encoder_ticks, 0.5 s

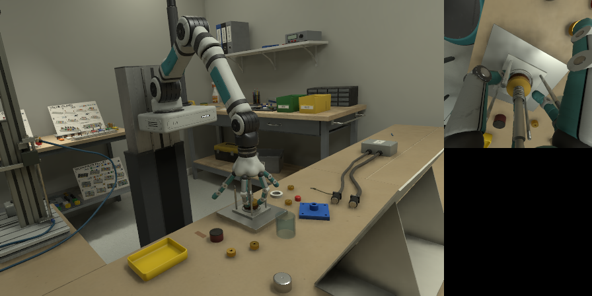R joints 12 50 95 0 35 20, 609 -116 63, 0 0 -100, 85 -53 0, 57, tips 0 -37 147, 112 -36 129, 21 29 146, -22 29 147, -112 -36 130. Torso joints 741. Camera 1165 -801 465, -68 70 -25, 73 68 -8
2184,2618,3129,2049,2444,2273,57,0,-37,147,112,-36,129,21,29,146,-22,29,147,-112,-36,130,741

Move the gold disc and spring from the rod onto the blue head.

2185,2625,3128,2049,2435,2273,47,0,-31,147,113,-36,129,18,25,146,-18,25,147,-113,-37,130,741
